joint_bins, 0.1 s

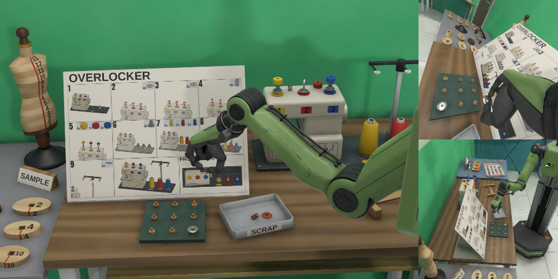R joints 33 0 87 -83 -1, 645 -150 128, 0 0 -100, 100 1 0, 9, tips 18 30 107, 18 63 108, 7 45 64, -10 42 57. Torso joints 770. Base. Camera -72 757 856, 54 -69 -48, -80 -60 -3

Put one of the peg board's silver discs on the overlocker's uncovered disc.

126 136 140 118 139 0 128 128 128 128 128 128 128 128 128 128 128 128 128 128 128 128
